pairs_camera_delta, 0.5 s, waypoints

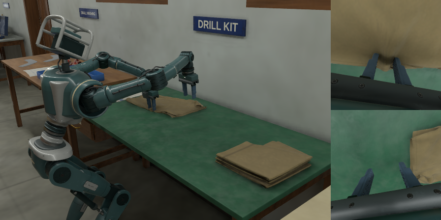R 131 -81 1803, 11 91 39, -60 -26 76, 58. L -82 -14 2053, 10 91 40, 63 25 -73, 34. Base. Camera 1519, -4 -94 -35

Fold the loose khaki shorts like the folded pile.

R: position x=+0 y=+0 z=+0 | L: position x=+1 y=+4 z=+1 rotation rx=-0.1 ry=-0.2 rz=+0.4 grip=-13 | base forward=+0 left=+0 turn_left=+0.0
